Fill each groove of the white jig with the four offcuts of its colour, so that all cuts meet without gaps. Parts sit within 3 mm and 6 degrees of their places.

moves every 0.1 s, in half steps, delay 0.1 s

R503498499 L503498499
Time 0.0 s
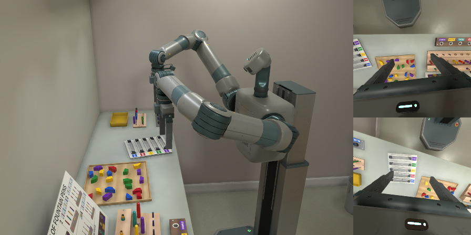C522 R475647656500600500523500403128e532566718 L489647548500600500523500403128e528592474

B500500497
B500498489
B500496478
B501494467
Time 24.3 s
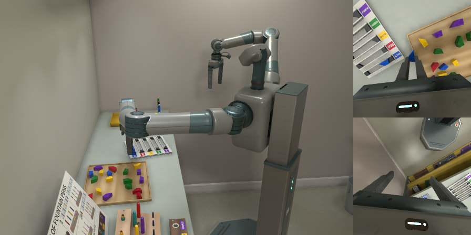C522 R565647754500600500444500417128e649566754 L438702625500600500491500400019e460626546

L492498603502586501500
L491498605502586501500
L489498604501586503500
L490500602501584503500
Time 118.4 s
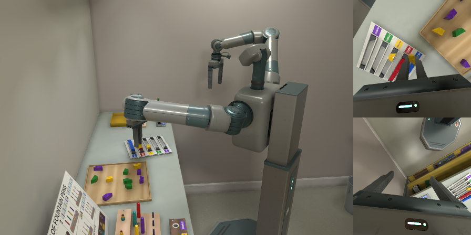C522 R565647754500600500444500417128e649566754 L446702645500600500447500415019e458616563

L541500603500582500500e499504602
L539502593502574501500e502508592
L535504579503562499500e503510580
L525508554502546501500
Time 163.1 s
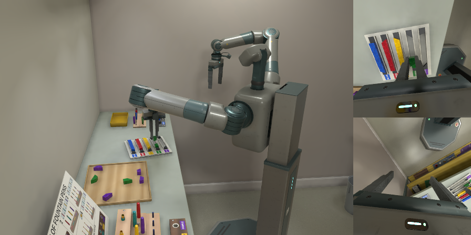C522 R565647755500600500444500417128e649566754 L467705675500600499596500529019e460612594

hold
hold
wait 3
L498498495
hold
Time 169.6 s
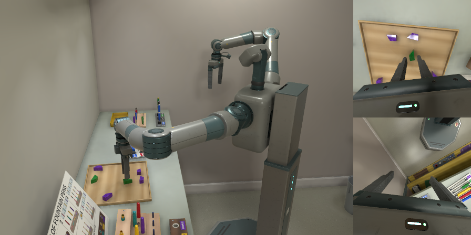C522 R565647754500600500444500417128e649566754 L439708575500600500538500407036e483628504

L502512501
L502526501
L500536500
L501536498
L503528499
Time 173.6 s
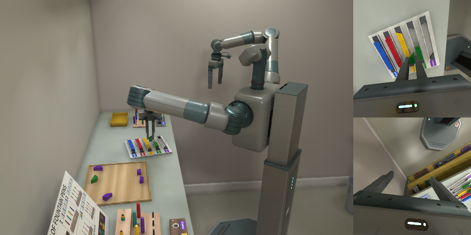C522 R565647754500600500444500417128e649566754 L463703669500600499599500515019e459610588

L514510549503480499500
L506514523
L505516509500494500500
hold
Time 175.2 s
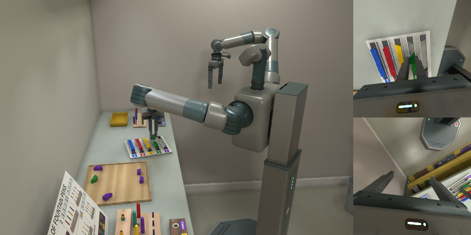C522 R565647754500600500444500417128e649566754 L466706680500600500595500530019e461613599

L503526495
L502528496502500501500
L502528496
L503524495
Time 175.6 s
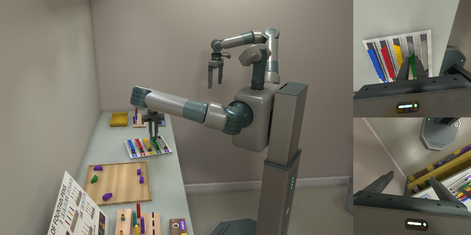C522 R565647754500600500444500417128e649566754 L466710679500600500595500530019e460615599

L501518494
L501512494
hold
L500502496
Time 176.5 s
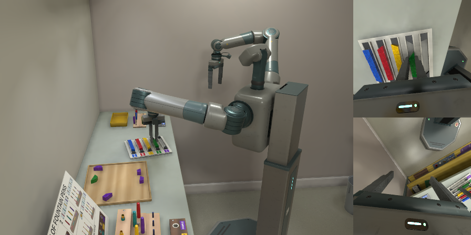C522 R565647755500600500444500417128e649566754 L466714679500600500595500530019e460617599

hold
L501498498
L501496498
L501480498
L500462496
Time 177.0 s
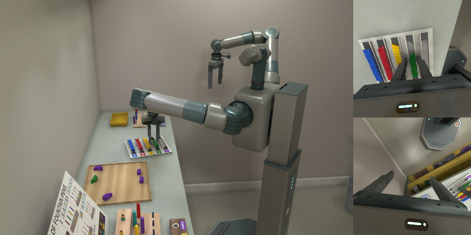C522 R565647754500600500444500417128e649566754 L466714679500600500595500530036e460617598

L491454482500502500500e502470483
L479458465500504500500e498474468
L461468439500508500500
L447476418500510500500
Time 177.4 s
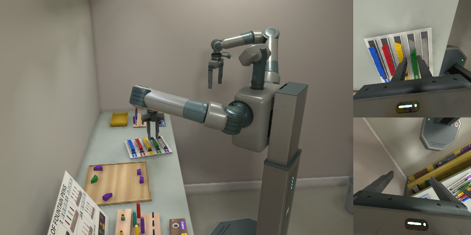C522 R565647755500600500444500417128e649566754 L465708677500600500596500530036e460613596

L433484400500512500500
L429488391500514500500
L425490385500514500500
L423490384499514502500e500506395
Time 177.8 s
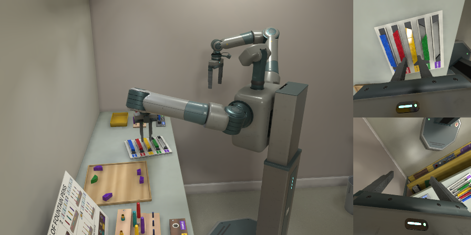C522 R565647754500600500444500417128e649566754 L456705664500600500597500524036e458612580

L423492384499514502500e504506402
L425494385497516501500e507508408
L425496385498516499500e510510411
L423496384498514499500
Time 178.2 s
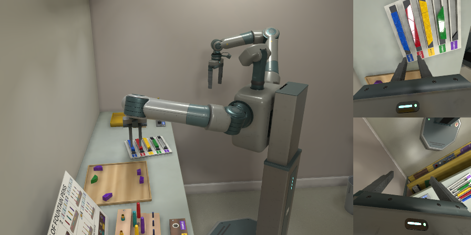C522 R565647754500600500444500417128e649566754 L443703645500600501599500515036e458613562

L423496384500514500500
L423496384499514502500
L426496383499514502500
L426496383499514502500e517514437
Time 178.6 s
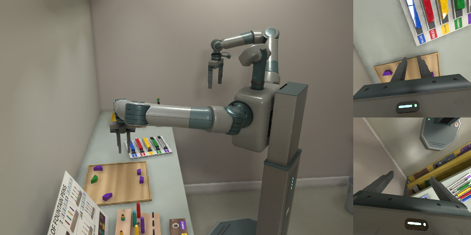C522 R565647754500600500444500417128e649566754 L428703623500600500600500505036e461616546

L425498385500514500500e515514447
L425498385500514500500e517510452
L425500385499514502500
L427502386499514502500
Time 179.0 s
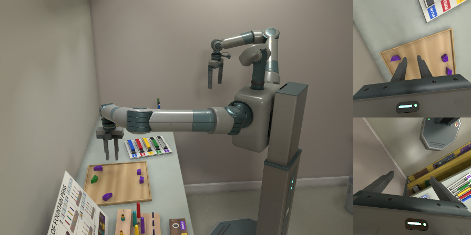C522 R565647754500600500444500417128e649566754 L417703606500600501600500498036e464618536

L434504399497514501500
L443508412497512501500
L459514438
L472518457499506502500
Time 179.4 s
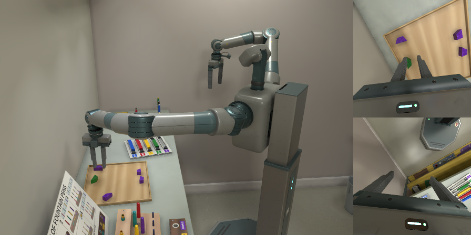C522 R565647754500600500444500417128e649566754 L404704586501600500599499489036e466621530

L487518476
L495516488
hold
L502504501
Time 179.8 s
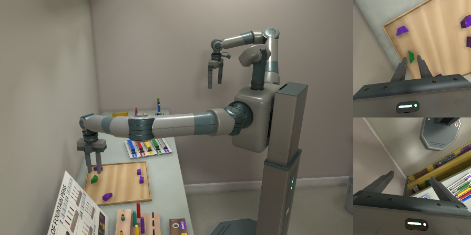C522 R565647754500600500444500417128e649566754 L400707580500600500599500486036e466623529

hold
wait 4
L504496502
hold
hold
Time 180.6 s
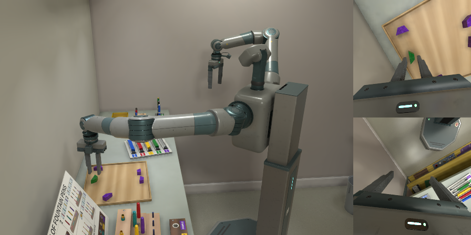C522 R565647754500600500444500417128e649566754 L400708580500600500599500486036e466624529

hold
L501512503
L501528503
L501538503
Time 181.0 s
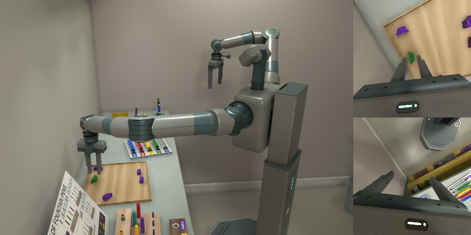C522 R565647754500600500444500417128e649566754 L400709581500600500599500486036e466624529

L502538501
L502526501
L503514499
L503504499
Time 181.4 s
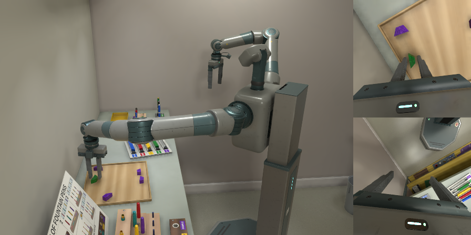C522 R565647754500600500444500417128e649566754 L400715581500600500599500486036e465626531

hold
hold
L502498501500500500464
hold
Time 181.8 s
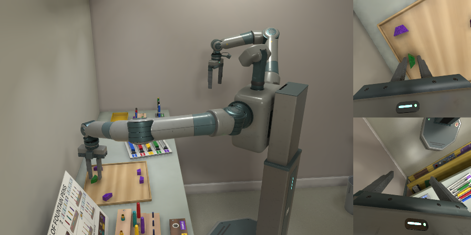C522 R565647754500600500444500417128e649566754 L400716581500600500599500486036e465627531

hold
hold
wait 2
L503486499
L503474499e502486501
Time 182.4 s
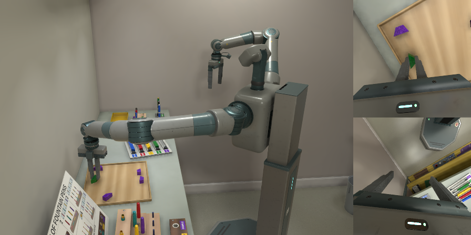C522 R565647754500600500444500417128e649566754 L400716581500600500599500486019e465627531

L503456499e503480499
L504448502e501476503
L513452515500498500500
L521464535500496500500
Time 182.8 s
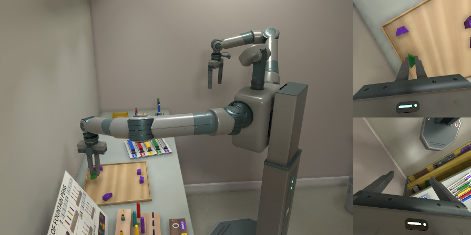C522 R565647754500600500444500417128e649566754 L400710581500600500599500486019e466624530

L537476561500492500500
L549482582500490500500
L559484598500488500500
L565486608500488500500
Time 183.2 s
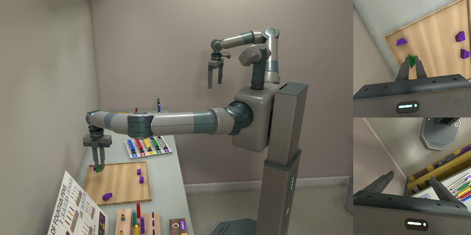C522 R565647754500600500444500417128e649566754 L406705592500600500600500491019e465621532

L568490611501488498500e482482556
L571492615501488498500e481482562
L571494615501486498500e482478569
L571494615500486500500
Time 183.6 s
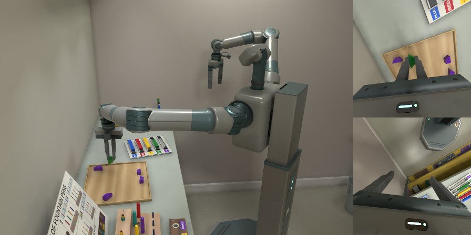C522 R565647754500600500444500417128e649566754 L415704608500600499600500497019e463619540

L569494614502486501500
L568494616502488501500
L569494614503488499500
L569494614501488498500
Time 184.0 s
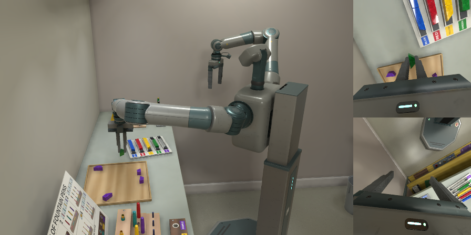C522 R565647754500600500444500417128e649566754 L426703628499600500600501505019e460616552

L569496614501486498500e490486602
L569496614500486500500
L569496614500486500500
L569496614502488501500
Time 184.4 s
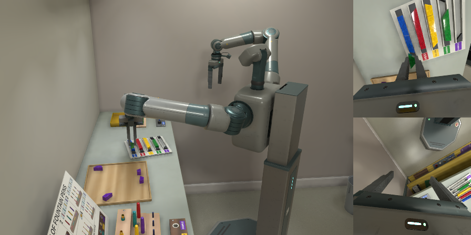C522 R565647754500600500444500417128e649566754 L438703647500600499599500513019e458613568

L569496614502488501500
L569496614502486501500
L570498612500486500500e516496613
L568500611501486498500e520498613
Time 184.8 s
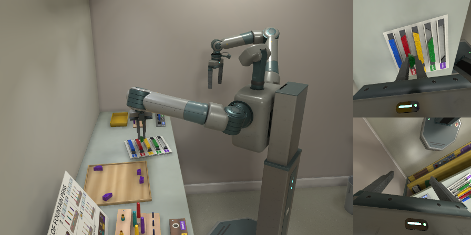C522 R565647754500600500444500417128e649566754 L449702667500600499598500521019e458612585

L561502599503488499500
L551504583502490501500
L537508561
L527510540502496501500
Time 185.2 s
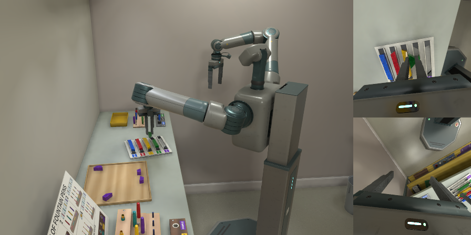C522 R565647755500600500444500417128e649566754 L459703685500600499596500528019e462612603

L514512520
L507512508
hold
L499504497
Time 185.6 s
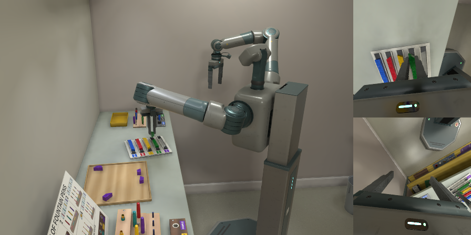C522 R565647754500600500444500417128e649566754 L463705690500600500595500530019e463613608

hold
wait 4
L500500496
L501500494
hold
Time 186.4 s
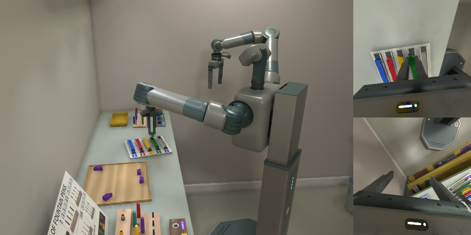C522 R565647754500600500444500417128e649566754 L462706690500600500595500530019e463614608

L500498496
hold
hold
L502506496
L503512495
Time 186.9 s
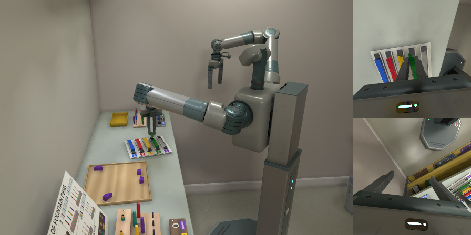C522 R565647754500600500444500417128e649566754 L462706690500600500595500530019e463614608

L503518495
L503516495
L503514495
L503512495
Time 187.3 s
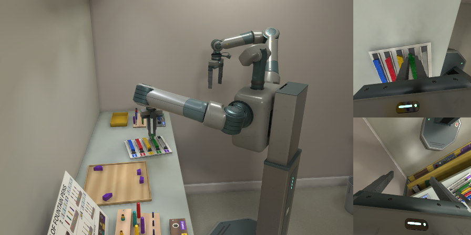C522 R565647754500600500444500417128e649566754 L463709689500600500595500530019e463615608

L503514495
L503516495
L502518496
L501516498
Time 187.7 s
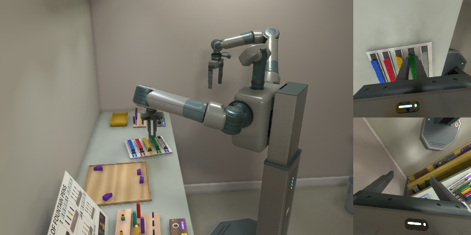C522 R565647754500600500444500417128e649566754 L463711689500600500595500530019e462617608

hold
L498504499500500500500
L499500497
hold
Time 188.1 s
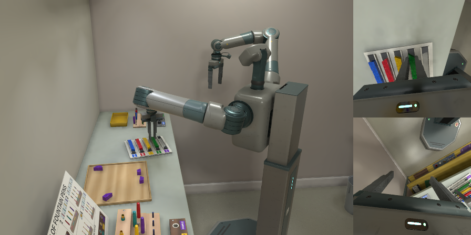C522 R565647755500600500444500417128e649566754 L463714689500600500595500530019e462618608

hold
L499498497500500500517
hold
hold
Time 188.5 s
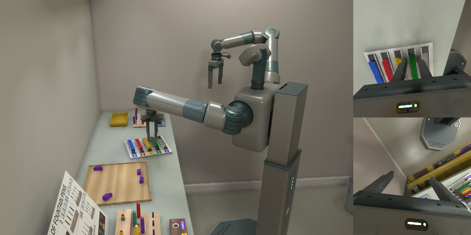C522 R565647754500600500444500417128e649566754 L463714689500600500595500530036e462618608

hold
L501488498
L501470498
L499458488
L494458471500504500500
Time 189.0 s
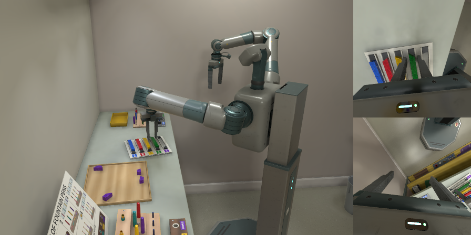C522 R565647754500600500444500417128e649566754 L463713689500600500595500530036e462617608

L485468444500508500500
L478474418500514500500e483482425
L470480394500516500500e481482402
L466484379500520500500e482486387
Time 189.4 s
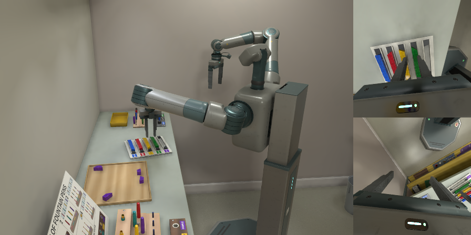C522 R565647755500600500444500417128e649566754 L461706682500600500597500526036e461614600

L463488371500520500500e486492379
L463490366500522500500
L463492366498522499500
L465494367498522499500
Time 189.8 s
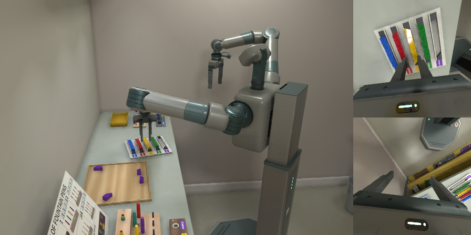C522 R565647754500600500444500417128e649566754 L455704661499600500599501515036e458611579

L463496366498520499500
L463496366500520500500e514508376
L463496366500520500500
L465496367498522499500
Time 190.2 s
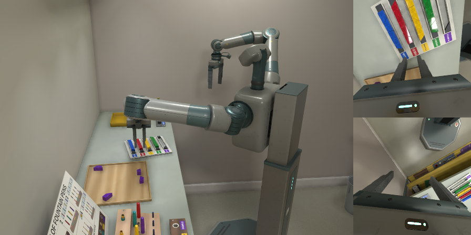C522 R565647754500600500444500417128e649566754 L448703639500600500600500502036e459613557

L464496369498522499500
L464496369498522499500
L464496369500520500500e539522392
L463496366499520502500e543520399
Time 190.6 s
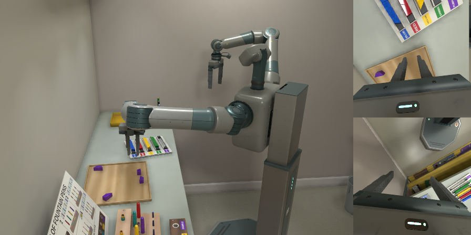C522 R565647754500600500444500417128e649566754 L442703617500600501599500489036e464616536

L463496366499520502500e547520405
L465498367497522501500
L465498367498522499500
L464498369498522499500
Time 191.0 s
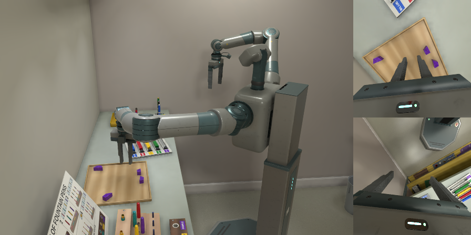C522 R565647754500600500444500417128e649566754 L436703594500600501597500477036e473620519

L464498369500520500500
L464498369499520502500
L465500367499520502500
L465502367497522501500e544522450
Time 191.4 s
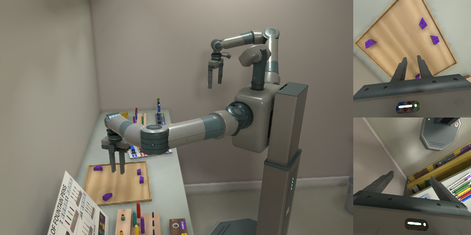C522 R565647754500600500444500417128e649566754 L429703572500600501594500465036e482626505

L468504375497520501500
L471508390497518501500
L478512413497514501500
L483514438497510501500
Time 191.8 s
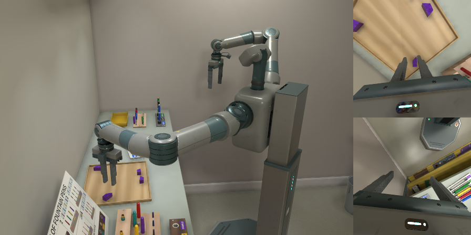C522 R565647754500600500444500417128e649566754 L423704551500600501589500454036e489630497

L491516464
L497516483500504500500
L501512494500502500500
hold
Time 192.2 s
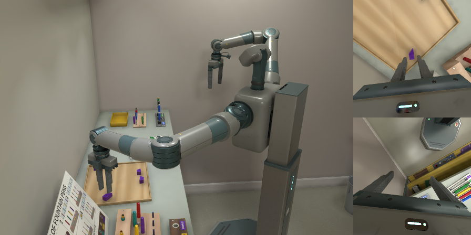C522 R565647754500600500444500417128e649566754 L421706543500600500587500451036e491632495

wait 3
L502498501
hold
L503498504
hold
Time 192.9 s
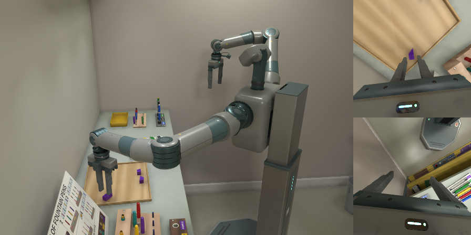C522 R565647754500600500444500417128e649566754 L421708542500600500587500450036e491632495

L505496504
hold
hold
hold
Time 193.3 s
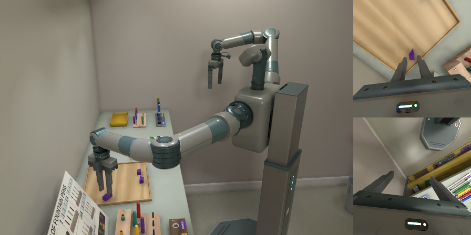C522 R565647754500600500444500417128e649566754 L421708543500600500587500450036e491632495

L500512500
L500526500
L500536500
L500534500
